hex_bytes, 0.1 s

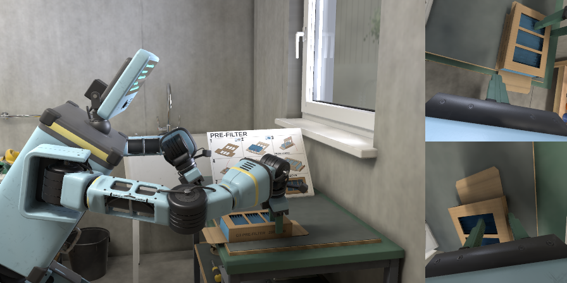R 192 476 1198, 9 94 33, 19 31 -93, 50. L -24 429 1293, 49 87 0, 19 -11 -97, 0. Base. Camera 1294, 0 17 98, 100 1 0

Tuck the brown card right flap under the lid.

8008008008008008009637278AB83F82F7D8815FFF800800800
